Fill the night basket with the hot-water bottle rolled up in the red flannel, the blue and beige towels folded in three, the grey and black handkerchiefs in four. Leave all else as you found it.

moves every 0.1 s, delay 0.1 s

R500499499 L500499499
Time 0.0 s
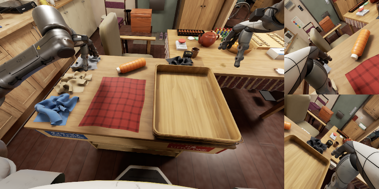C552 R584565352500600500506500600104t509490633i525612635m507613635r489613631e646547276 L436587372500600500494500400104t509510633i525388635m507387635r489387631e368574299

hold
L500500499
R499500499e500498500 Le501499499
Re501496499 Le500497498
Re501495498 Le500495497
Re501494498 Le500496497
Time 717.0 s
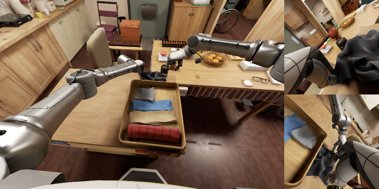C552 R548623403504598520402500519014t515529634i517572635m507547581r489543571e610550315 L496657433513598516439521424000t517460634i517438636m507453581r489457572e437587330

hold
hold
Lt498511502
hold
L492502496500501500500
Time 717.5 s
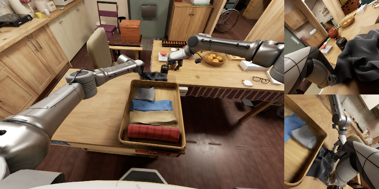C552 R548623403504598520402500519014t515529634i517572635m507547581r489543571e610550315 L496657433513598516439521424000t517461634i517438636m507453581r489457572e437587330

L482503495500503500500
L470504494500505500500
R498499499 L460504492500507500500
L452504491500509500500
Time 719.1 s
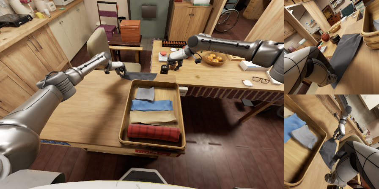C552 R548623403504598520402500519014t515529634i517572635m507547581r489543571e610550316 L460657426518598512420522444000t517459634i517438636m507453581r489457572e414587325

Lt497516503
hold
hold
Lt497516502
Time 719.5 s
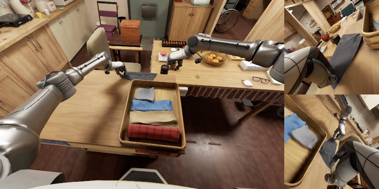C552 R548623403504598520402500519014t515529634i517572635m507547581r489543571e610550316 L460657426518598512420522444000t517460634i517438636m507453581r489457572e414587325

hold
hold
hold
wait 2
L490504495500501501500t497514503
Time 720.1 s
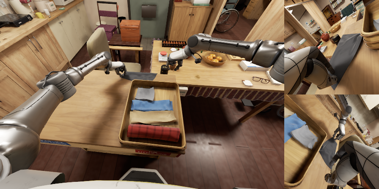C552 R548623403504598520402500519014t515529634i517572635m507547581r489543571e610550316 L460657426518598512420522444000t517461634i517438636m507453581r489457572e414587325

L483504494500503501500
L476504493499504501500
L471504491499505500500t498513502
L464504488499507500500
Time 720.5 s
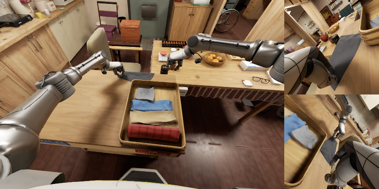C552 R548623403504598520402500519014t515529634i517572635m507547581r489543571e610550316 L454657425517598511417521448000t517461634i517438636m507453581r489457572e412586325

L460504485499507501500
L459503482500507501500e490494500
L459503479500508501500e490495499
L460502477499508500500e490497496
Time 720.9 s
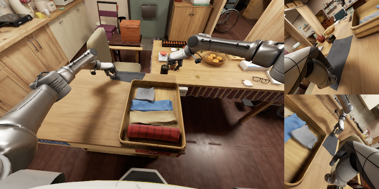C552 R548623403504598520402500519014t515529634i517572635m507547581r489543571e610550315 L438657419518598509412520457000t517461634i517438636m507453581r489457572e406584323

L463502475499507500500
L465502473499507500500t498512503
L466502471499507500500
L468502469500508500500t498510502
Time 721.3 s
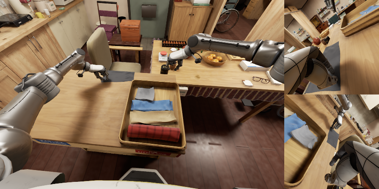C552 R548623403504598520402500519014t515529634i517572635m507547581r489543571e611550315 L423656410519598507408520466001t516463635i517438636m507453581r489457572e395585318

L470503467500508500500
L472503466499507500500t498509501
L473502465499507500500t499508502
L473502465499507500500e479500482
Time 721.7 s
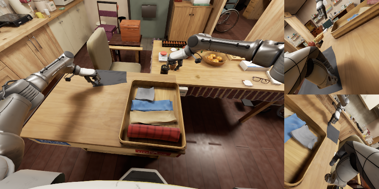C552 R548623403504598520402500519014t515529634i517572635m507547581r489543571e611550315 L411656397520598505405520476002t516464635i517438636m507453581r489457572e382586308

L474502466499506500500t499506501e480497483
L475502466499505500500
L476502468499505500500t499506501
L479502473499504500500t499505501
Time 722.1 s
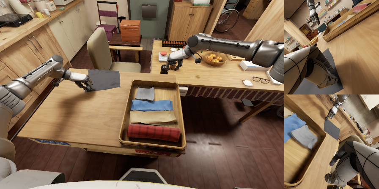C552 R548623403504598520402500519014t515529634i517572635m507547581r489543571e611550315 L401656383519598504403520484001t516463635i517438636m507453581r489457572e372584298

L484502477499503500500t499505501
L488502482t499504501
L491502486499501500500
L495501492t499504501
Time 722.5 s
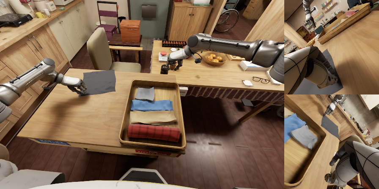C552 R548623403504598520402500519014t515529634i517572635m507547581r489543571e611550316 L395656376520598503403520488001t516462635i517438636m507453581r489457572e368583293

L498501495t499504500
hold
hold
L496501496500501500500t499504501
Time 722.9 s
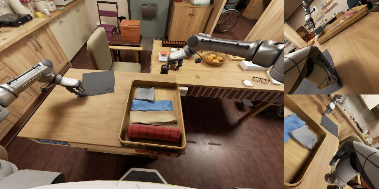C552 R548623403504598520402500519014t515529634i517572635m507547581r489543571e611550315 L394657374520598502403520488000t517462634i517438636m507453581r489457572e368583292

L490501493t499503501
L485501490500502500500
L481501489500502500500
L477501487500502500500
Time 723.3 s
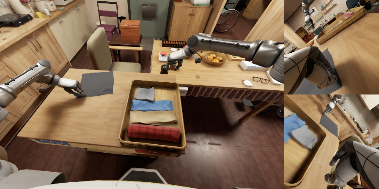C552 R548623403504598520402500519014t515529634i517572635m507547581r489543571e611550316 L389657372520598502403520490000t517460634i517438636m507453581r489457572e367583291

L474501485500502500500
L473502484500503500500e501498502
L475502484499503500500e502497504
L478502486499502500500
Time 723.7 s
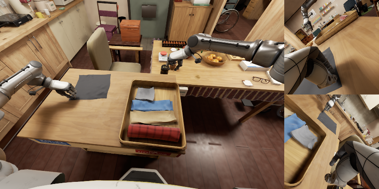C552 R548623403504598520402500519014t515529634i517572635m507547581r489543571e611550316 L378657366521598502402521493000t517458633i517438636m507453581r489457572e365582290

L481502489t499507502
L486502491500501501500t498508502
L490502492500502501500
Lt498510503
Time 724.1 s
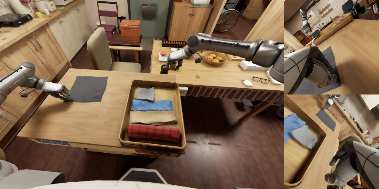C552 R548623403504598520402500519014t515529634i517572635m507547581r489543571e611550316 L372657363521598502402521495000t517457633i517438636m507453581r489457572e365582290

hold
L499502497t498511503
L499502497t498512503
L499501497
L498495497499499501500t498513503
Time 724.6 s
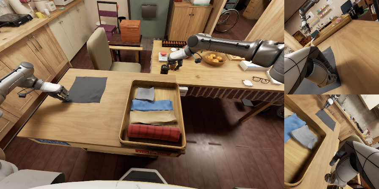C552 R548623403504598520402500519014t515529634i517572635m507547581r489543571e611550316 L371657362521598501402521496000t517458634i517438636m507453581r489457572e365581290

L498487498499499502500t498513502
L498477500499500504500
L498469502500500505500t501495499
L499465508500500505500t502491498
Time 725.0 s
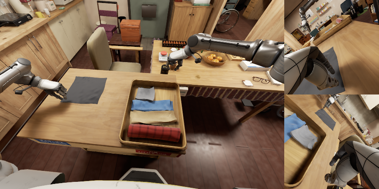C552 R549623403504598520402500519014t515529634i517572635m507547581r489543571e611550315 L370648363516599500401516495007t515469636i517438636m507453581r489457572e362576287

L499465514500501505500
L499470517500502505500e509485520
L499477516500502504500e511486522
L499483513500502503500e513494520
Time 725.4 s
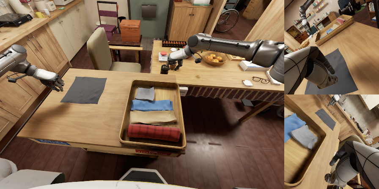C552 R548623403504598520402500519014t515529634i517572635m507547581r489543571e611550315 L368636370509600500400509497000t517461634i517438636m507453581r489457572e363569292

L500488509500501503500e511498516
L501493504
hold
hold
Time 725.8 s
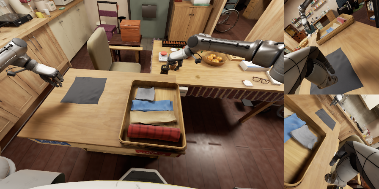C552 R548623403504598520402500519014t515529634i517572635m507547581r489543571e611550315 L368633373507600499400507498000t517461634i517438636m507453581r489457572e365568295

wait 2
L502499498
L503499499
L503499500
hold
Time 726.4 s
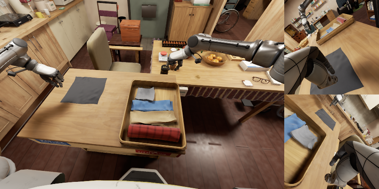C552 R548623403504598520402500519014t515529634i517572635m507547581r489543571e611550315 L368634373507600499400507498000t517461634i517438636m507453581r489457572e365568296

hold
hold
L502498498
hold
L503499498 B500501500
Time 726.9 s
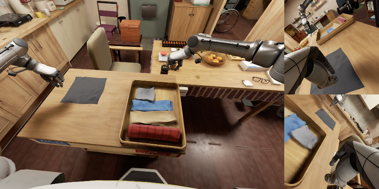C552 R548623403504598520402500519014t515529634i517572635m507547581r489543571e611550315 L368634373507600499400507498000t517461634i517438636m507453581r489457572e365568295

L504499498 B500502500
B500503500
L503498499 B500503500
L505498499 B500504500
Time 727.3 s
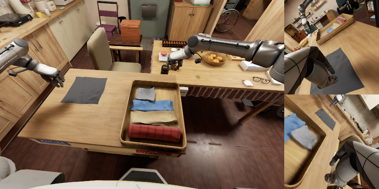C552 R548623403504598520402500519014t515529634i517572635m507547581r489543571e611550315 L369634373507600499400507498000t517461634i517438636m507453581r489457572e365568295

L506499498 B500504500
L506499498 B500505500
L507499498 B500506500
L507498498 B500506500
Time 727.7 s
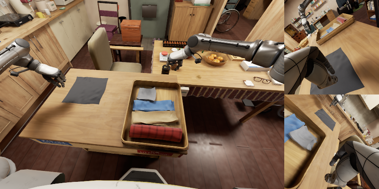C552 R548623403504598520402500519014t515529634i517572635m507547581r489543571e611550315 L371634373506600500400506498000t517461634i517438636m507453581r489457572e364569294

L507499498 B500506500
L509499498 B500507500
L509498498 B500508500
L509498498 B500508500
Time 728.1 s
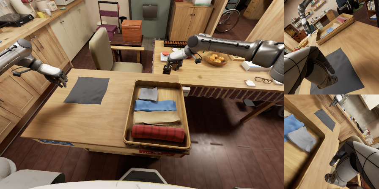C552 R548623403504598520402500519014t515529634i517572635m507547581r489543571e611550315 L375634373506600499400506498000t517461634i517438636m507453581r489457572e363569293

L509498498 B500509500
L510498498 B500510500
L511499498 B500510500
L511499498 B500510500
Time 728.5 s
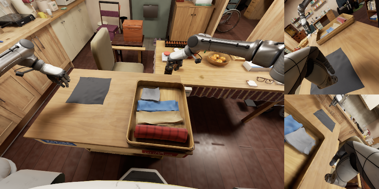C552 R548623403504598520402500519014t515529634i517572635m507547581r489543571e611550315 L379634373506600499400506498000t517461634i517438636m507453581r489457572e363569292

L512498498 B500511500
L513498498 B500512500
L513499497 B500512500
L513499497e501500503 B500512500
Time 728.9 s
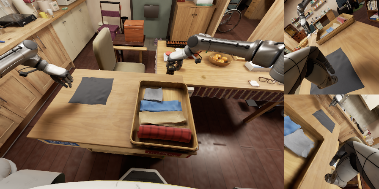C552 R548623403504598520402500519014t515529634i517572635m507547581r489543571e611550315 L384634372506600499400506498000t517461634i517438636m507453581r489457572e362569290

L513499498e502500505 B500512500
L514498498e502500504 B500513500
L515498498 B500514500
L514498498 B500514500
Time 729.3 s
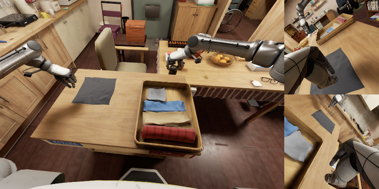C552 R548623403504598520402500519014t515529634i517572635m507547581r489543571e611550315 L389634372506600499400506498000t517461634i517438636m507453581r489457572e361568290

L515499498 B500514500
L516499497 B500515500
L516499497 B500515500
L516499498 B500515500
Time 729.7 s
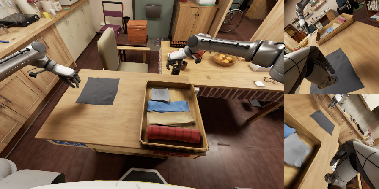C552 R548623403504598520402500519014t515529634i517572635m507547581r489543571e611550315 L396634371506600500400506498000t517461634i517438636m507453581r489457572e361569289

L516499498 B500516500
L516498498 B500516500
L517498497 B500516500
L517499497 B500516500
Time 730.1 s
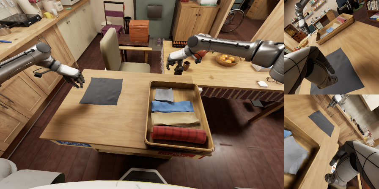C552 R548623403504598520402500519014t515529634i517572635m507547581r489543571e611550315 L403634371506600499400506498000t517461634i517438636m507453581r489457572e361569290

L518499498 B500517500
L518499498 B500517500
L517499497 B500517500
L518499497e504501507 B500517500
